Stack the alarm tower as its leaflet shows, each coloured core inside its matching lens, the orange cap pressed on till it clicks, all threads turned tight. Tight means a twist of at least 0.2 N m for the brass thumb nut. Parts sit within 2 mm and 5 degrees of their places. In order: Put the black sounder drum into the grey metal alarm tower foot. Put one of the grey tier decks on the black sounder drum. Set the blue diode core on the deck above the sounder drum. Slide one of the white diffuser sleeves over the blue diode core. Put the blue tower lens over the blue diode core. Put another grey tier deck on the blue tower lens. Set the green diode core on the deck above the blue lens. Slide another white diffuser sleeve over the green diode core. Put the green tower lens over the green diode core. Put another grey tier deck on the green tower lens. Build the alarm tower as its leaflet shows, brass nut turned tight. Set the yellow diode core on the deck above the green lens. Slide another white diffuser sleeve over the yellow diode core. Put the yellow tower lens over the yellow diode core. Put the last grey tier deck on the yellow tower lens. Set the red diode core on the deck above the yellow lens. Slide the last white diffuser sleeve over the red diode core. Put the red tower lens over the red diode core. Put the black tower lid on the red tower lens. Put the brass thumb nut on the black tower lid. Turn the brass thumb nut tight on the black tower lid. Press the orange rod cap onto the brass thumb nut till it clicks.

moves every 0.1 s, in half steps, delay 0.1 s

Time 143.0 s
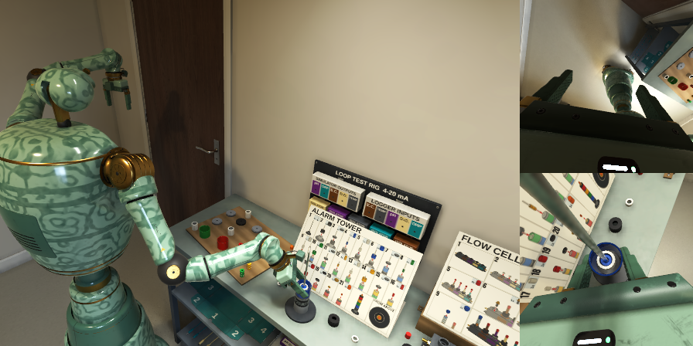C527 R548707441566574490486500401049e442671423 L336609618500600501592500460110e283572573

hold
hold
hold
R496498500
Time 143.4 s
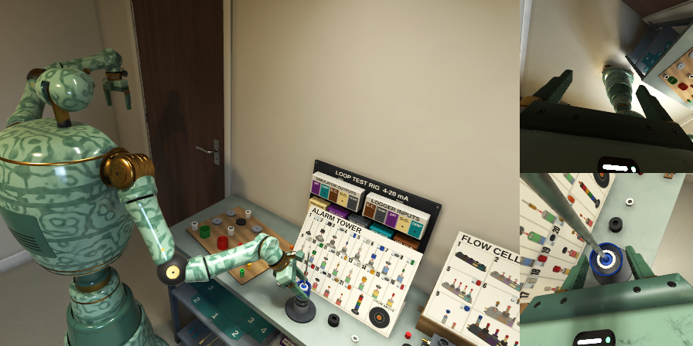C527 R548707441567574490486500401064e442672423 L336609618500600501592500460110e283572573

R484494501
R468486504
R442474508
R424460509e441518490
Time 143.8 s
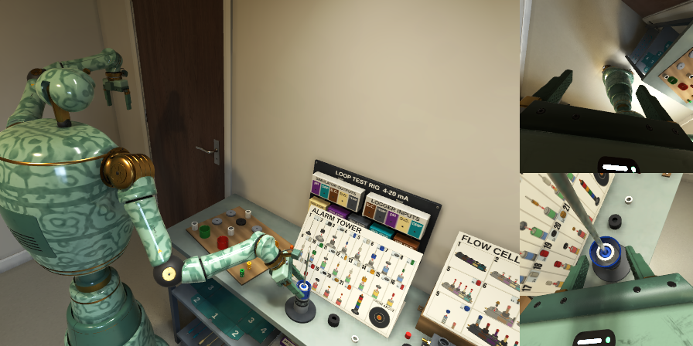C527 R543705441567574490486500401064e439672422 L337609618500600501592500460110e283572573

R426438507e449514493
R440416502e472508496
R454404497500500502500e492502497
R460400499e506500504
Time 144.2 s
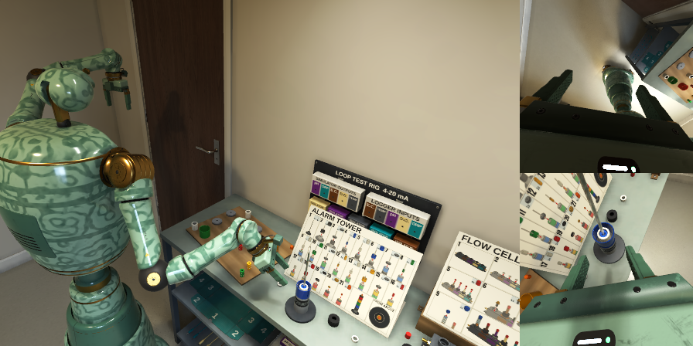C527 R529691442567574490486500401064e430675420 L336609618500600501592500460110e283572573

R460400509e519500513
R459408525e528504526
R461436555e531512544
R465468582e526516560
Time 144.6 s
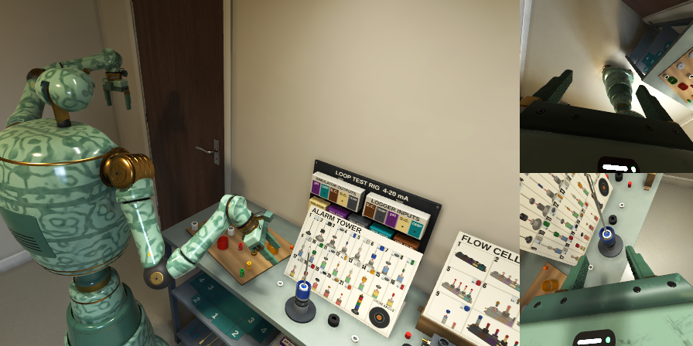C527 R520671445567574490486500401064e432676423 L336609618500600501592500460110e283572573

R476502598
R483526603
R486540601
R488542601
